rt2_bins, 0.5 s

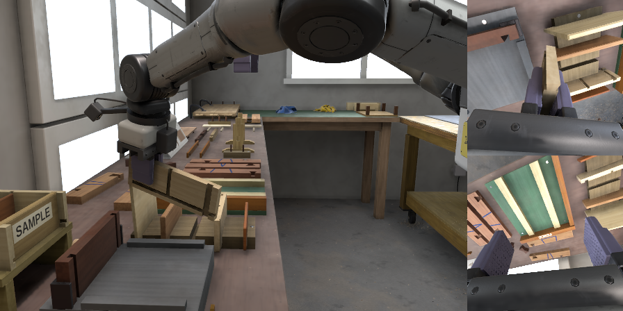R 561 -157 342, 0 0 -100, 0 100 0, 94. L 672 180 158, 18 -21 -96, -22 -96 17, 11. Base. Camera 371 812 330, 22 -95 -20, -97 -22 0

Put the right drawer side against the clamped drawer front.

0 128 128 128 128 128 128 0 136 148 122 158 160 182 255 128 128 128
